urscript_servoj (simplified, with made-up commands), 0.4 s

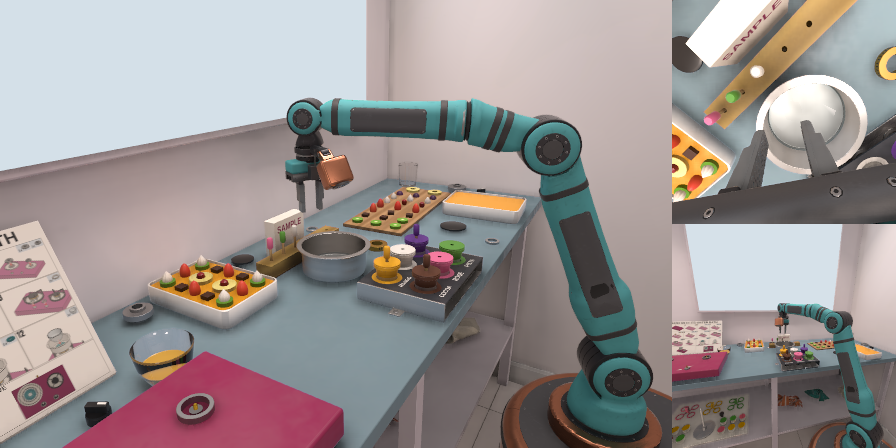R joints -36 17 71 0 91 -129, 686 449 167, 0 0 -100, -26 -97 0, 37. Base. Camera -202 1181 524, 69 -64 -33, -68 -73 -2
servoj([-0.6213, 0.3006, 1.2418, 0.0029, 1.5958, -2.2561])
rq_move(169)
set_base([0.000, 0.000, 0.0000])

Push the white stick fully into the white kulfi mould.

servoj([-0.5793, 0.4078, 1.1197, -0.0013, 1.6057, -2.2984])
set_base([0.000, 0.000, -0.0001])
